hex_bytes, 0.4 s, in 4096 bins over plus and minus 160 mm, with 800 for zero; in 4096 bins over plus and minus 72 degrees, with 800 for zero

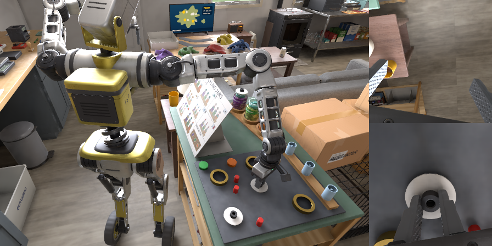R 308 718 526, 0 100 0, -78 0 -62, 22. L -302 374 1177, 0 100 0, -99 0 11, 110. Base. Camera 1530, 0 62 78, 100 -1 0

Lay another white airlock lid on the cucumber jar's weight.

7BC7C070C800800800FFF800800800800800800000800800800
